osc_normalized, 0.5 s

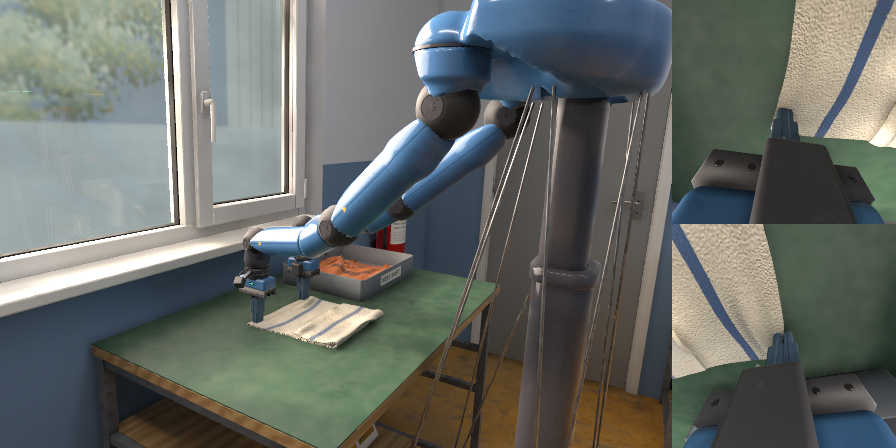R 642 -106 18, 1 0 -100, 100 0 1, 3. L 636 116 16, 0 0 -100, -100 0 0, 0. Base. Camera -235 1066 546, 53 -82 -20, -84 -55 2

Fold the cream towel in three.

[-0.017, 0.002, 0.001, 0.000, 0.000, 0.000, 1.00, -0.019, -0.002, -0.001, 0.000, 0.000, 0.000, 1.00, 0.000, 0.000, 0.000]
